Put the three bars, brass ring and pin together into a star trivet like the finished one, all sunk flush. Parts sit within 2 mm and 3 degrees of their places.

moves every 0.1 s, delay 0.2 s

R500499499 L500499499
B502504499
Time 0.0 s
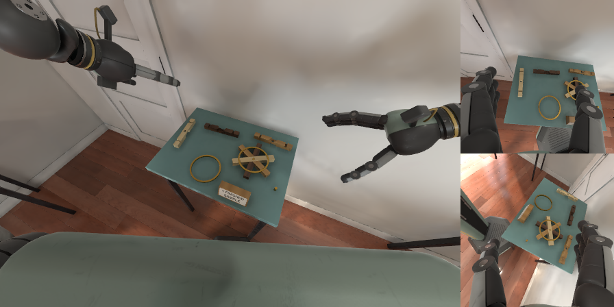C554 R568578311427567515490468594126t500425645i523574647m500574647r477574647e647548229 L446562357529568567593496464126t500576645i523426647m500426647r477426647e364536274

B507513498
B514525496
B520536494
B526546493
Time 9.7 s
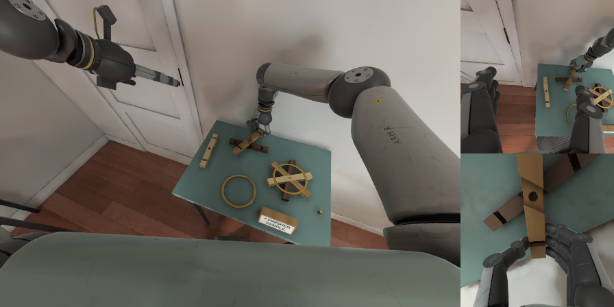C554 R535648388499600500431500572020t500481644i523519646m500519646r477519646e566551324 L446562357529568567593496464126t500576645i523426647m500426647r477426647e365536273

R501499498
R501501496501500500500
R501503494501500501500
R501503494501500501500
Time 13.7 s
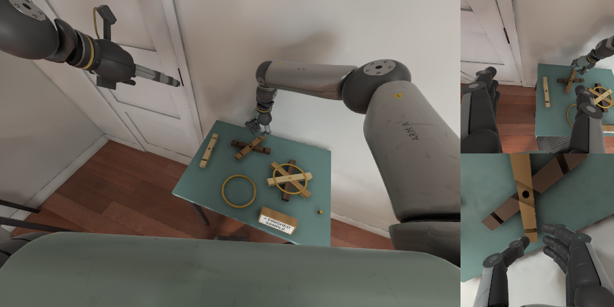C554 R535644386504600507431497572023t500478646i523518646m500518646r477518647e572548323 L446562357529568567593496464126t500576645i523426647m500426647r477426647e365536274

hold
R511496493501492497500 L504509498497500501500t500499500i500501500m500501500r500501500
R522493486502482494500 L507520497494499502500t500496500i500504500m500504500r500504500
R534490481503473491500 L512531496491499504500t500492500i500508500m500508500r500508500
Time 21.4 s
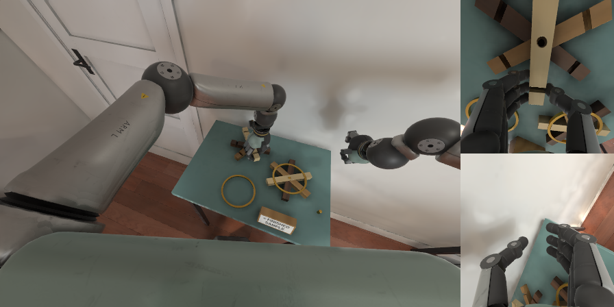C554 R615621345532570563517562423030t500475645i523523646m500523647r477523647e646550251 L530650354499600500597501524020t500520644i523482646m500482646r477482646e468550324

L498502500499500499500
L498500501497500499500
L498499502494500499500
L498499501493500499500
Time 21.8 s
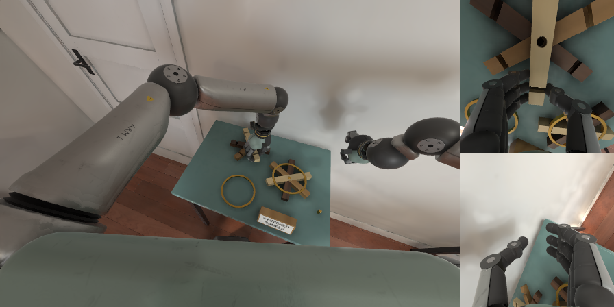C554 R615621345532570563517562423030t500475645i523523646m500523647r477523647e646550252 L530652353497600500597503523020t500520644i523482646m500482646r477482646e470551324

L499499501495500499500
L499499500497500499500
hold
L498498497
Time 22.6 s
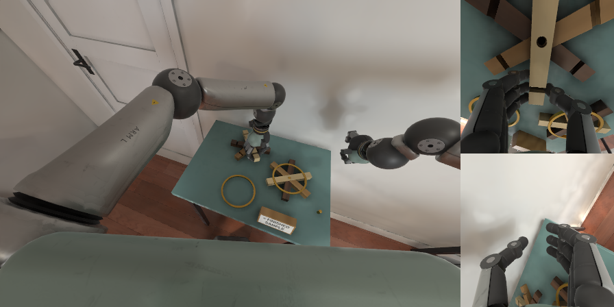C554 R615621345532570563517562423030t500475645i523523646m500523647r477523647e646550252 L530652354499600490597503523020t500520644i523482647m500482646r477482646e472553323

L499504497504500501500
L498504498503500501500
L499504498502500500500
L499504499502500500500
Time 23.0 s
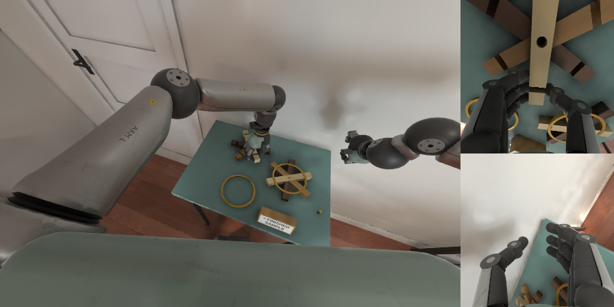C554 R615621345532570563517562423030t500475645i523523646m500523647r477523647e646550251 L530653353498600494597503523020t500520644i523482647m500482646r477482646e471553323

L499505498502500500500
L499505498503500501500
L499505498503500501500
L499504498503500500500
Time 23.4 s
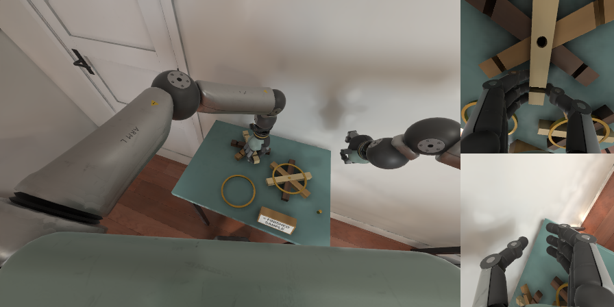C554 R615621345532570563517562423030t500475645i523523646m500523647r477523647e646550252 L530655353498600497597503523020t500520644i523482647m500482646r477482646e470554323

L499502498502500500500
hold
hold
L491499499
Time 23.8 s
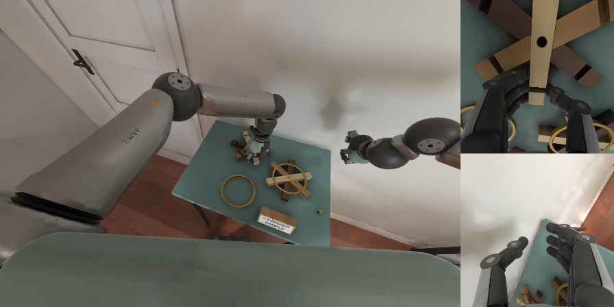C554 R615621345532570563517562423030t500475645i523523646m500523647r477523647e646550252 L530657353497600500597503523020t500520644i523482647m500482646r477482646e470555323

L484499499
L479499499
L479499499
L479499499
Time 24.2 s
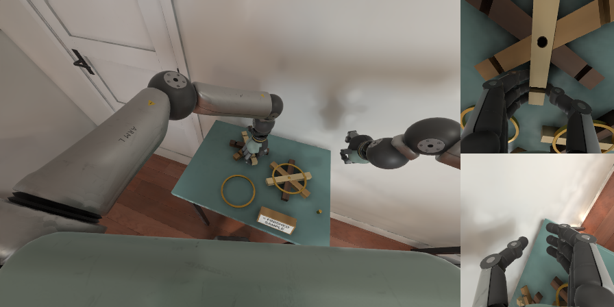C554 R615621345532570563517562423030t500475645i523523646m500523647r477523647e645550252 L527658353497600501597503523020t500520644i523482646m500482646r477482646e467554325

L480499498
L482499498
L486499499
L492499499
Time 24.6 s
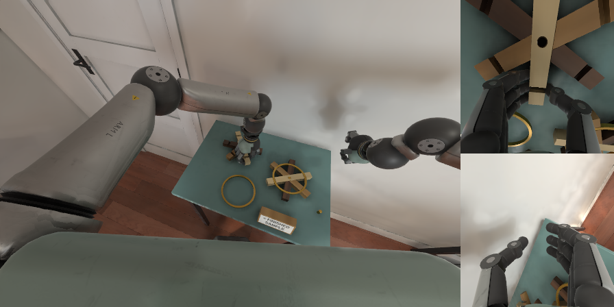C554 R615621345532570563517562423030t500475645i523523646m500523647r477523647e646550251 L519658353497600501597503523020t500520644i523482646m500482646r477482646e459553327

hold
hold
hold
Lt500488496i500508498m500507498r500507498
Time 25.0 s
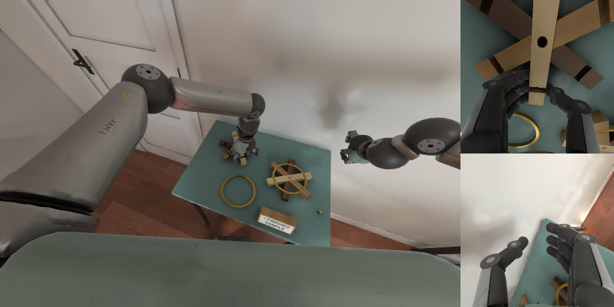C554 R615621345532570563517562423030t500475645i523523646m500523647r477523647e646550251 L515658353497600501597503523020t500520644i523482646m500482646r477482646e455553327

Lt500501500i500501500m500501500r500501500
Li500499500m500499500r500499500
hold
Lt500500499i500499500m500499500r500499500
Li500499500m500499500r500499500
Lt500502500i500497500m500497500r500497500
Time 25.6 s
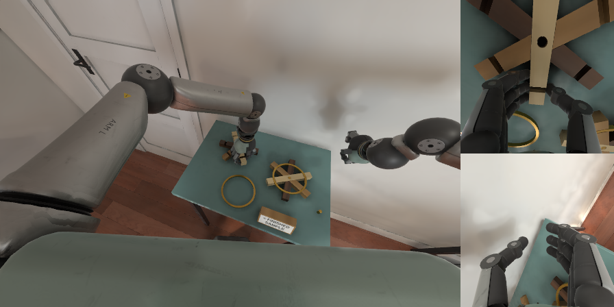C554 R615621345532570563517562423030t500475645i523523646m500523647r477523647e646550251 L515657353497600501597503523024t500522644i523480647m500480647r477480647e455553327

Lt500502500
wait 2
R493500498497496499500 L499496499t500503501i500497500m500497500r500497500
R482503496493490496500 L499489499t500505501i500495500m500495500r500495500
R467506494489483493500 L499482499
R453510492484475490500 L498476499t500504500
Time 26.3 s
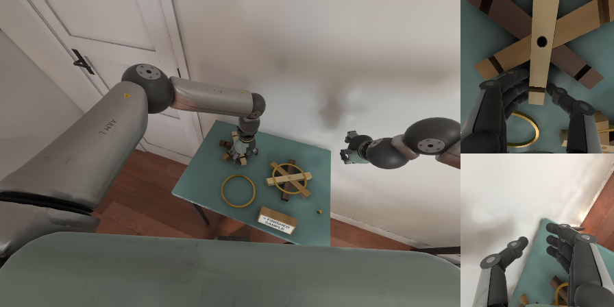C554 R614621345531571563519560422030t500475645i523523646m500523647r477523647e646550252 L515657352497600501597503523030t500524644i523477647m500477647r477477647e455552327

R444512491480469487500 L496476493500498500500
R440513490478466486500 L493480484500496500500e490482500
R440513490478467487500 L491488477500495500500e491480499
R445512490480470488500 L491494475500494499500
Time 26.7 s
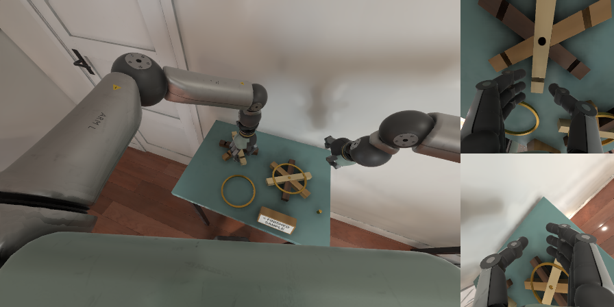C554 R596626342522580555553538424030t500475645i523523646m500523647r477523647e640543269 L515648352497600501597503524039t500529645i523473647m500473647r477473647e452547327

R455510492483475490500 L492498478500495499500
R467507494488482493500e468490534 L494500483500496500500
R480504496493489496500e479494520 L497500490
R492501498
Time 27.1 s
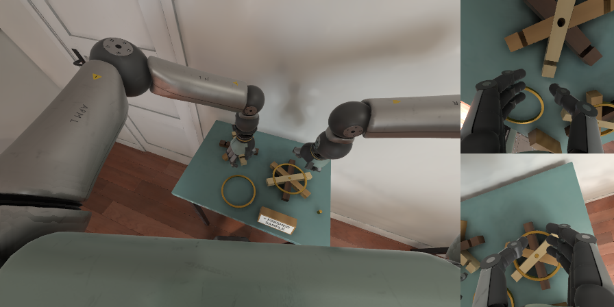C554 R573632338517591538587504450030t500475645i523523646m500523647r477523647e624536294 L512645342498600501595502532039t500530645i523472647m500472647r477472647e448542327

hold
hold
hold
L498500499t500502501i500496501m500497501r500496501
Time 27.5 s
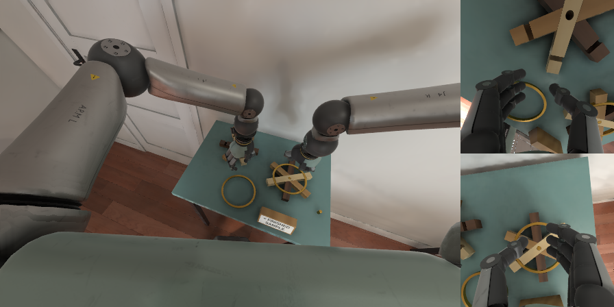C554 R568633337517592534591498459030t500475645i523523646m500523647r477523647e618534299 L512645340497600501594502534039t500530645i523472647m500472647r477472647e447542327

Lt500513504i500479503m500486503r500483502
Lt500526504i500455499m500470503r500457500
Lt500537500i500443489m500461499r500438487
Lt500534497i500452484m500468496r500445481
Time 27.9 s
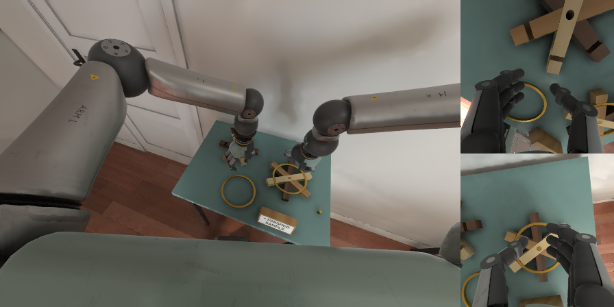C554 R568633337517592534591498459030t500475645i523523646m500523647r477523647e618534299 L511646340497600501594502534047t500533646i523466649m500468648r477467648e447542327

Lt500522496
Lt500513497i500487491r500486489
Lt500507498i500493494r500494495
hold
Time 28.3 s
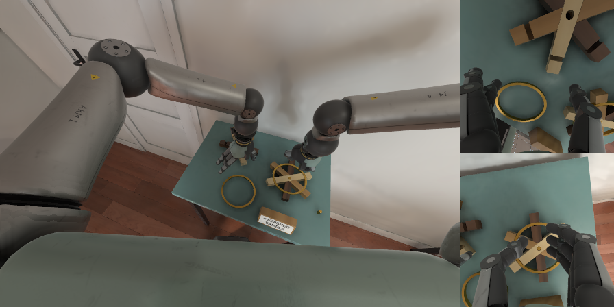C554 R568633337517592534591498459030t500475645i523523646m500523647r477523647e618534299 L511646340497600501594502534122t500569647i523406637m500429647r477403634e447542327

Rt500497501i500504502m500502501r500504501 Li500497497m500499500
Rt500485504i500519504m500514504r500518503
Rt500471505i500544501m500533504r500545501
Rt500458500i500566487m500543499r500566487 Li500496496
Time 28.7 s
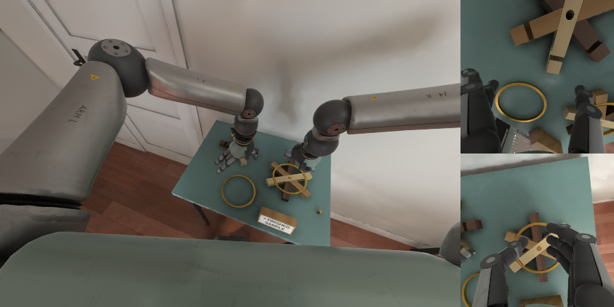C554 R568633337517592534591498459031t500475645i523524647m500523647r477523647e618534299 L511646340497600501594502534126t500576645i523404635m500426646r477397629e447542327

Rt500462497i500558480m500536496r500553484
Rt500474495
Rt500485495i500514489r500514491
Rt500494497r500509494
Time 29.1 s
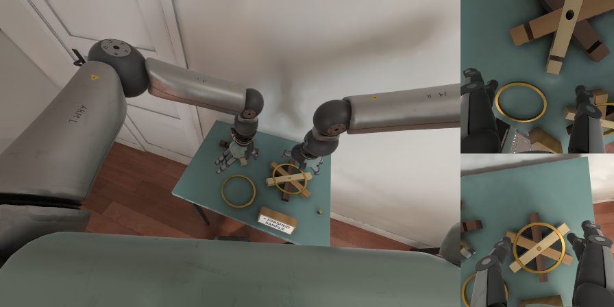C554 R568633337517592534591498459109t500438649i523588641m500565649r477585641e618534299 L511646340497600501594502534126t500576645i523405636m500426646r477397629e447542327

Ri500503497r500507494
R496500498499498500500t500502500m500497500r500504496 L498499496500499500500t500496500i500492493m500504500
R492501498498495500500t500506500m500494500 L497499493500498500500t500492500m500507500
R487502497497492500500t500509500m500491500 L495499489500497499500t500490500m500510500
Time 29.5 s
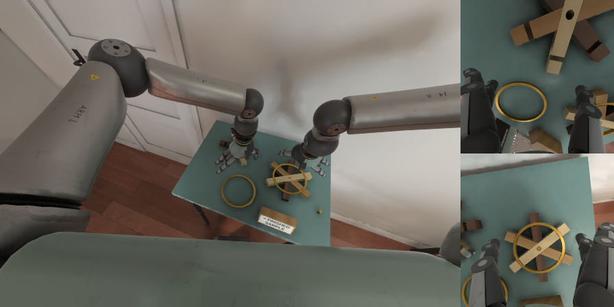C554 R568633337517592534591498459126t500425645i523599633m500573647r477600631e618534299 L511646340497600501594502534126t500576645i523405636m500426646r477397629e447542327

R482503496496489499500t500510499m500490499 L494500485500497499500t500490500m500510500
R477505496495486499500t500509499m500490499 L493500482500496500500t500491500m500510500
R473506496493483500500t500508500m500490500 L492500479500495500500t500492500i500497497m500510500
R471506495492481500500t500507500m500490500 L491500476500494499500t500494499m500511500e491499500
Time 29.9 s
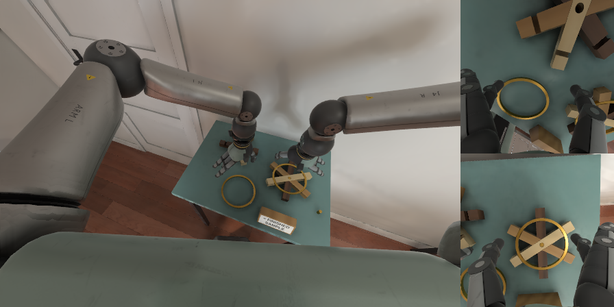C554 R563635336514594532595496470111t500434645i523599632m500563647r477602629e616535301 L510646335498600501593502537111t500566645i523400632m500437647r477397629e444542327

R469507494492479500500t500506500m500489500 L490500473500493499500t500494499m500511500e493492499
R467507494492479500500t500507500m500489498 L490500472500493499500t500493499m500512497e495493499
R466508494492479500500t500507500m500489494 L489500471500493500500t500492500m500512493
R466508494492479500500t500508500m500489490 L489500471499493500500t500492500m500511489
